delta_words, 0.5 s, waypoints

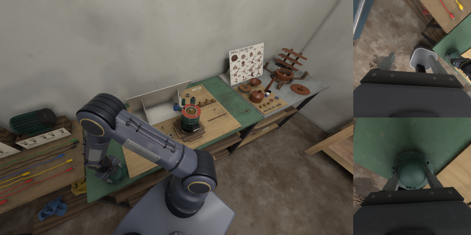R -340 761 206, 1 100 0, 38 0 93, 74. L -610 469 -45, 1 100 0, 48 -1 88, 92. Base. Head -46 52. Camera 792, 0 78 62, 100 0 0

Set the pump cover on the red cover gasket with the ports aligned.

R right 91 up 72 away 61 cw 33 close 10 L right 1 up 1 tipaway 0 B500500500
